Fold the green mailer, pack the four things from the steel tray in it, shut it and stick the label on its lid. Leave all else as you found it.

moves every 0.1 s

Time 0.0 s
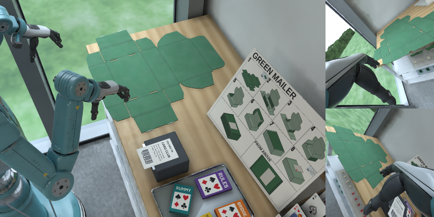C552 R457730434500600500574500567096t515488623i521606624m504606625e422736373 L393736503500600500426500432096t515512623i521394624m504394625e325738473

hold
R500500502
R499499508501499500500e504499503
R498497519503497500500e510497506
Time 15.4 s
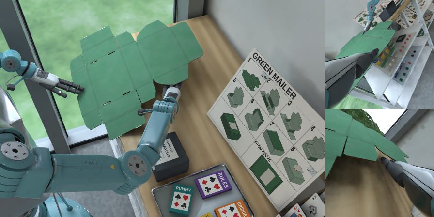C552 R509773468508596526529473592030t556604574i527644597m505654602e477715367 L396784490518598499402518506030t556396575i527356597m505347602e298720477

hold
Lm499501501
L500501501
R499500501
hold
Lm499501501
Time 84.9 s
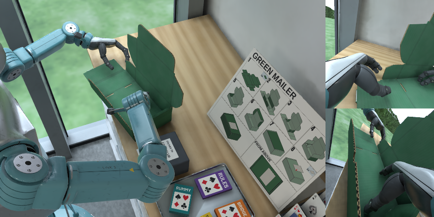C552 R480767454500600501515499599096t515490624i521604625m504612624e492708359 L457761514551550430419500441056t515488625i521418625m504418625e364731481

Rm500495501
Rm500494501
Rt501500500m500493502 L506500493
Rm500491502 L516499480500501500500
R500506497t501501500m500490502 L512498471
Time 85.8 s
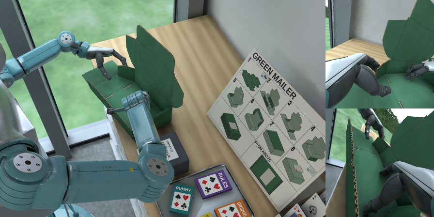C552 R480767455501600502515498599096t516490623i521603625m504607625e492708359 L455760497552551431420500440056t515488625i521417625m504418625e354738472

R501507496t501505501m499489502 L505499462499492500500i501502500
Rt500504501m499490502 L515499465500489500500
Rt500504501m500490502 L523500471501487500500
L530501479501485501500i500502500
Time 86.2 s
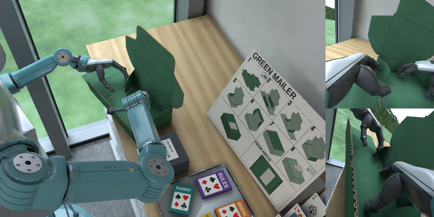C552 R480767454500600502515498599096t516491623i521603625m504605625e492708359 L460759483562551440430500428056t515489625i521418625m504418625e350744460

Rm500489502 L533502487501484501500e523508474
L527501493501487501500e519504484
L514501498i500499500
Rm501490501 L496500502500503500500
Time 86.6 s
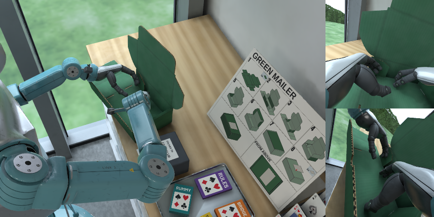C552 R480767454501600502515498599096t516493623i521603625m503604625e492708359 L470760480570552452444500417054t515489625i521419625m504420625e357746452

Rt499503500 L476499505499512499500
Rm502490501 L464500513499517499500
L462500523499519499500i500499500e470478548
Rt499502501 L465500532499518499500e481478540
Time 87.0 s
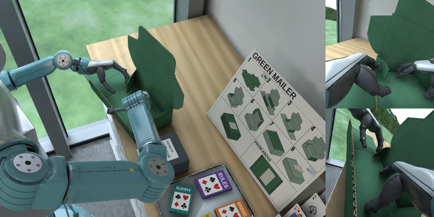C552 R480767454501600502516498599095t516494623i521603625m503603625e492708359 L458759484560551438428500431055t515489625i521419625m504418625e345740467

Rt499502501 L466500537499514500500e489482530
L464500538499509500500t500502500i500498500m500498500
Rm502492501 L462502534
Rt498502500m502493502 L460503519m500499500
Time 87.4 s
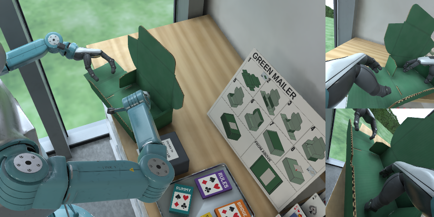C552 R480767455501600502516498599094t516494624i521603625m503603625e493708359 L444759497551550430419500441057t515489625i521417625m504417625e340734476

L458505496
L470504481
L494502480500501500500
Rm502493501 L511501484
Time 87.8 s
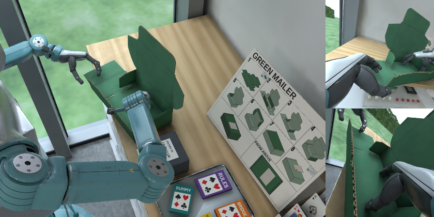C552 R480767454501600502516498599094t515495624i521603625m504603626e492708359 L430761495551550430419500441059t515490625i521416625m504416625e329733472

L516501485
Rm502494501 L513500488
hold
hold
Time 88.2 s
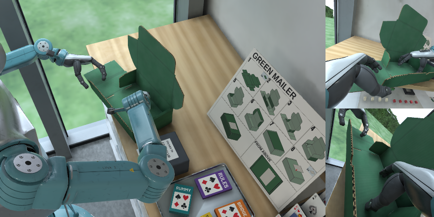C552 R480767454501600502516498599094t515495624i521603625m504603625e492708359 L435761490550550429419500442059t515490625i521416625m504416625e331735471

Rt499501500m502495501
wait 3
L503500502
Rm501495501 L514499509
L527497515
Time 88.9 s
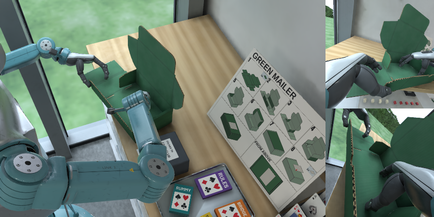C552 R480767454501600502516498599093t515495624i521603625m504603625e492708359 L439761492550550429418500442059t515491625i521416625m504416625e333735472

R499508497498499501500m501496501 L535496511
L537497502
L536498489501503500500t501498500
L533499479501506500500
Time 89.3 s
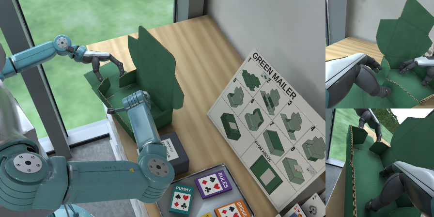C552 R480767454501600502516498599094t515495624i521603625m504603625e493708359 L452759492549550428417500444060t514491625i521416625m504416625e347736476

Rm502497502 L526500472500509500500
L519501467500511500500
L509502463501513500500
L501503464501513501500
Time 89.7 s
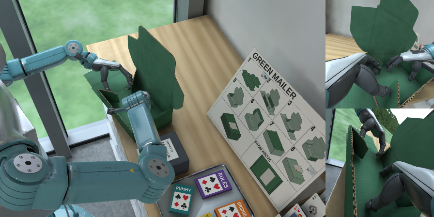C552 R480767454501600502516498599093t516495624i521603625m504603626e493708359 L460760476535551421408500460058t515489625i521416625m504416625e355736475

L498502478501509500500
Rm501498501 L500501496500502500500
L503499521499493500500t501501499
Rm501498500 L503498542499487500500t501502499
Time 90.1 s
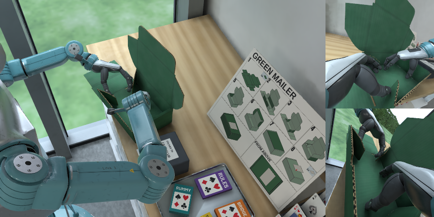C552 R480767454501600502516498599093t516495624i521603625m504603626e493708359 L460760478536551422409500458057t515489624i521416625m504417625e356737475

L492498550499484500500
L478499544501484499500t500503500i500498500m500498500
L463499526507490496500t499505501i500495500m500495500
Rt500501500m501499501 L454499508514497494500t499501501i500498500m500498500
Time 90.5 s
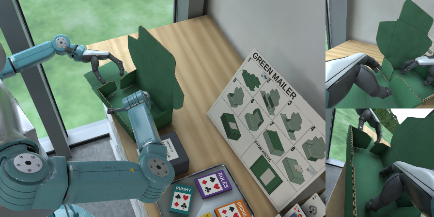C552 R480767454500600502516498599093t515495624i521603625m504603625e493708359 L449759493551554433418507443065t515493624i521413625m504414625e346736476

L449499495519502493500t500506500i500494500m500494500
L447499489522503493500t500502500i500498500m500498500
L446499488522504493500t500508500i500493500m500492500
L450500488520504493500t500510500i500490500m500490500
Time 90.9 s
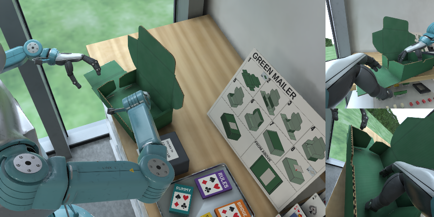C552 R480767454500600502516498599093t516495623i521603625m504604625e493708359 L427759490555567450418532453075t515499624i521408625m504408625e323734467

L469500493513503495500
L489501498
hold
hold
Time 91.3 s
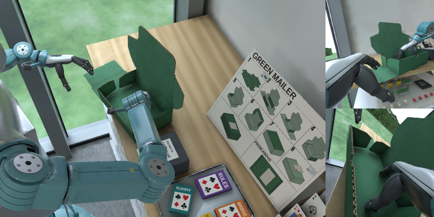C552 R480767454501600502516498599094t516495623i521603625m504604625e493708359 L422759489556569454418538457090t515506624i521400625m504401625e316732461

L501500500
hold
hold
hold
hold
Rm502500500
hold
hold
Rm501500501
hold
hold
hold
Rt501500500
hold
hold
Rm501500501
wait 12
Rm500501501
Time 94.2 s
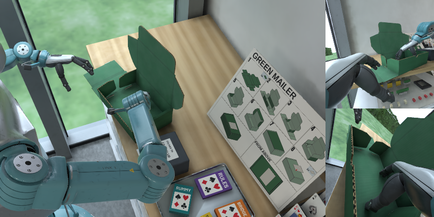C552 R480767454501600502516498599094t516495623i521603625m504604625e493708359 L422759489556569454418538457090t515506624i521400625m504401625e317732461

L497508494504500498500t500502500i500498500m500497500
L490519483513499494500
R499509498 L485528475519498491500t500504499i500496499m500495500
L483531473521497491500
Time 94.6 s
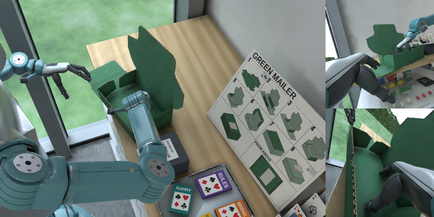C552 R480767454501600502515498599094t516495623i521603625m504604626e493708359 L418766483562571466422550463095t515508624i521398625m504398625e315735448

L488535480520498491500
R499510497 L497541488517499490500i500499500
Rm501502500 L506542496515500490500e529515484
L513540502513500491500e527512503
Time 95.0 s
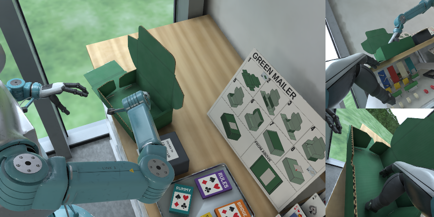C552 R480767454501600502515498599094t516495623i521603625m504604626e493708359 L416781478573567485432569476096t515510623i521395625m504396625e323741431

L521530509510499494500e524510517
L532516517507498497500e524508523
L529498518e515505520
L515479511501501500500e499500510
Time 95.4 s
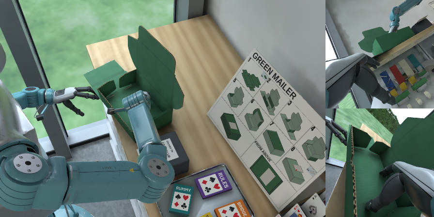C552 R480767454501600502515498599094t516495623i521603625m504604625e493708359 L427788483577563494437576483096t515510623i521396625m504396625e333745439

L503467505499505502500e484494513
L500464505497509505500e476488528
L503464506498513509500t500491501i500507501m500504500
L509464506500516511500
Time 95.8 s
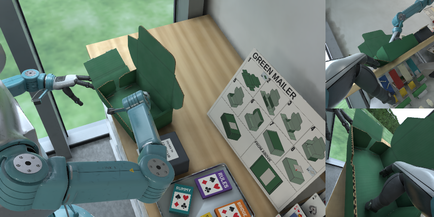C552 R480767454501600502516498599094t516495623i521603625m504604625e493708359 L428774485571568483430571489096t515509624i521397625m504397626e324740451

L515465504503517511500t500487501i500511501m500509500
L519467503505517510500t500494500i500509499m500511499
L521469501507517508500t500492500i500508499m500511500
Rm501502501 L522470501508517505500i500506499m500511500
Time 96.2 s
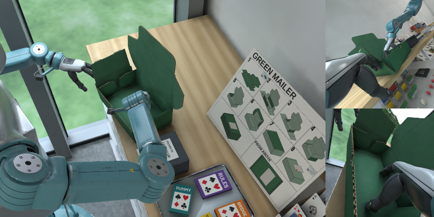C552 R480767454501600502516498599094t516495623i521603625m504604625e493708359 L435760486555579473420559512070t515497624i521415626m504409625e327731474

L522471501508519502500t500494500i500503500m500510500
L523473500508521498500t500495500i501503500m500505500
L525478496506522496500t500496500i501502500m500505500
L528484491504523496500t500496500
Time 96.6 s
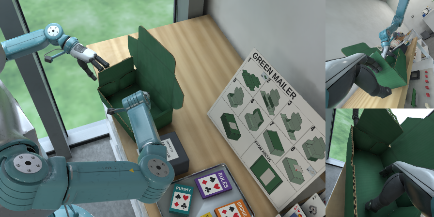C552 R480767454501600502516498599094t516495623i521603625m504604625e493708359 L444749485547582467429557542055t515491624i521424625m504418625e342728485

L528493486504522498500i500494500m500501500
L526504483504519501500i500489501m500499500
Rm502503500 L519510487505515505500t500496500i500496501m500503500
L510510496507511507500t500499500i500499501m500501500
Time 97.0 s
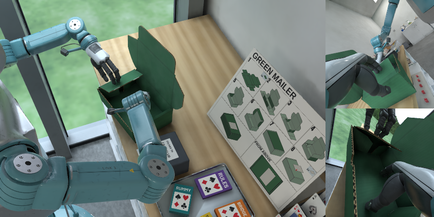C552 R480767454501600502516498599094t516495623i521603625m504604625e493708359 L453749479535585461444553563053t515488624i521419625m504419625e360726488

L504509502509507508500t500492499i500508499m500503499
L501509502509504507500t501480497i500515498m500507499
Rm501502500 L501507502506502505500t502469492i500522495m500512497
Lt503469491i500523494m500513497
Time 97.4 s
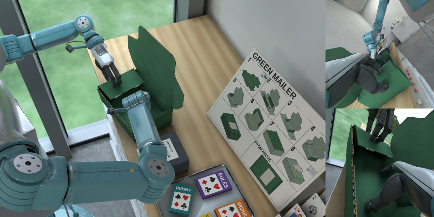C552 R480767454501600502516498599094t516495623i521603625m505604625e493708359 L453752480524592468444540573030t516473623i521430624m504426624e365723491

Lt502481495i499516497m500509499
Lt500494499i499508499m500504501
L501501499t499502501i500502500m500498502
Rm501502501 Lt499506502i500499501m500496502
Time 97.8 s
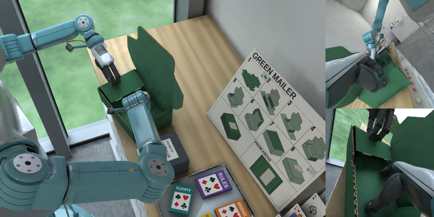C552 R480767454501600502516498599094t516495623i521603625m504604625e493708359 L453752480524592469444540573018t516468622i521436624m504434624e365722491

hold
L501503500501500501500t500504501i500498501
L502508499506501504500i500498500
L503515499512503509500i500498500
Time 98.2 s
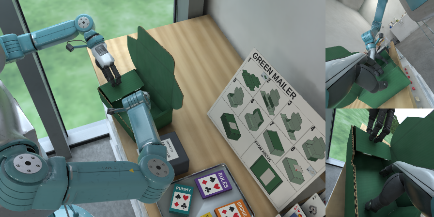C552 R480767454501600502516498599094t516495623i521603625m504604625e493708359 L453752480522593471444536575026t515473624i521434625m504431625e366722491

L503523498517503512500t500502501i500498501m500501501
L502527499518501513500m500502500
L501520500512500509500i500498500m501500500
L501509501505500504500i500501500m500502500
